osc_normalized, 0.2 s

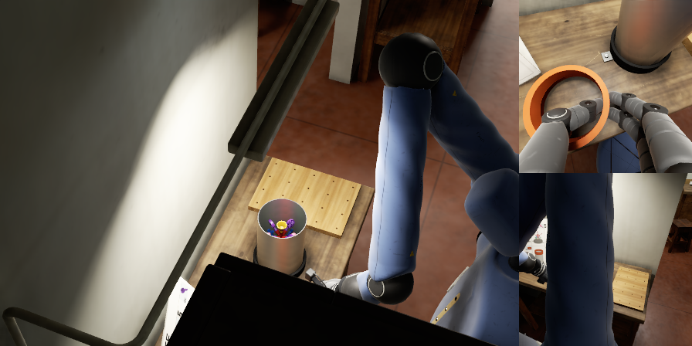R 445 139 15, 48 -12 -87, -24 -97 0, 3, tips 0 -13 176, 15 12 177, -15 13 178. Camera 110 1013 1655, 30 -56 -78, -87 -49 2

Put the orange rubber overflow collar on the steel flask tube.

[0.001, 0.003, 0.002, 0.000, 0.000, 0.000, 1.00, 0.000, 0.073, -0.050, 0.000, -0.064, -0.028, 0.000, -0.061, -0.032]
